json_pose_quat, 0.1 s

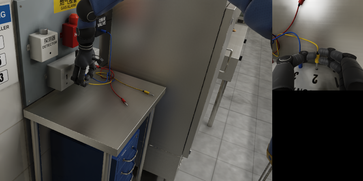R 258 -982 87, -8 -10 -99, 89 43 -12, 4, tips 0 -14 159, 15 10 161, -15 14 161. Base. Camera 818 -37 701, -60 -63 -50, -77 62 13
{"arm": {"position": [0.258, -0.982, 0.087], "rotation": [0.008, -0.529, -0.846, 0.063], "gripper": 0.004, "thumb": [0.000, -0.014, 0.159], "index": [0.015, 0.010, 0.161], "middle": [-0.015, 0.014, 0.161]}, "base": [0.000, 0.000, 0.000]}

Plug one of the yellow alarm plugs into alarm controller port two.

{"arm": {"position": [0.261, -0.988, 0.088], "gripper": 0.000, "thumb": [0.000, 0.003, 0.148], "index": [0.015, -0.003, 0.152], "middle": [-0.015, -0.002, 0.152]}}
